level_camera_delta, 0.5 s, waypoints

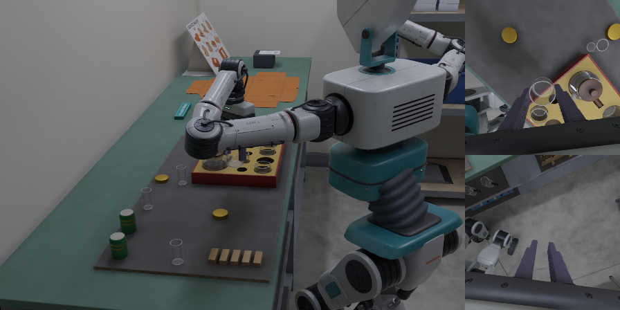R 511 619 1961, 0 100 0, 66 0 75, 24. L -16 668 1485, -1 100 0, -72 0 69, 52. Base. Camera 802, -1 41 91, 100 3 0

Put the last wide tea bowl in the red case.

R500500500500500500500 L587506608501500499497 B500500500
